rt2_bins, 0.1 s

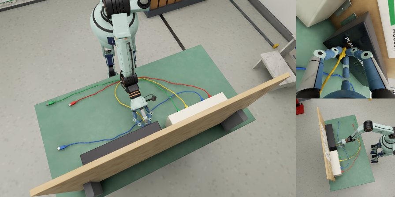R 705 49 87, 88 18 -43, 38 -82 43, 14, tips 0 -19 146, 7 4 143, -16 10 146. Base. Camera 972 -43 1018, -40 13 -91, 22 97 4

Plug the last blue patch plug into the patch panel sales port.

0 126 128 132 128 128 128 220 128 128 128 129 128 129 128 128 128 128 128 128
